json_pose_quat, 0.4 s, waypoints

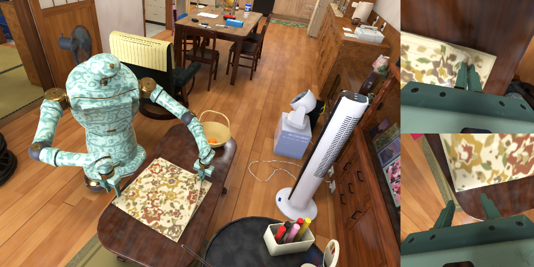R 654 -72 574, 10 8 -99, 78 62 13, 56. L 684 416 506, -4 -3 -100, 79 61 -5, 5. Camera 1501 -81 1598, -69 38 -62, 42 90 9
{"right": {"position": [0.654, -0.072, 0.574], "rotation": [0.029, 0.435, 0.898, 0.056], "gripper": 0.056}, "left": {"position": [0.684, 0.416, 0.506], "rotation": [0.010, -0.439, -0.898, 0.021], "gripper": 0.005}}

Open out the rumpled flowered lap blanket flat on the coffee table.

{"left": {"position": [0.684, 0.417, 0.506], "gripper": 0.039}}
